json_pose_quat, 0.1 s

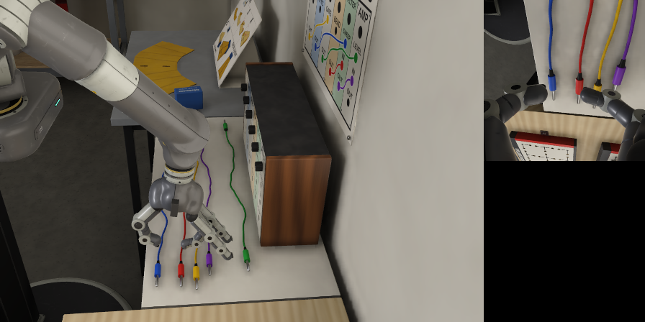R 445 -155 60, -13 -11 -99, 99 0 -13, 42, tips 0 -34 158, 30 125 157, 0 31 160, -30 125 157. Camera 563 -949 835, 3 82 -57, 100 -2 3
{"arm": {"position": [0.445, -0.155, 0.060], "rotation": [0.006, -0.700, -0.708, 0.086], "gripper": 0.042, "thumb": [0.000, -0.034, 0.158], "index": [0.030, 0.125, 0.157], "middle": [0.000, 0.031, 0.160], "ring": [-0.030, 0.125, 0.157]}}

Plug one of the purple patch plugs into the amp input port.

{"arm": {"position": [0.490, -0.140, 0.064], "rotation": [-0.095, -0.733, -0.666, 0.101], "middle": [0.000, 0.032, 0.160]}}
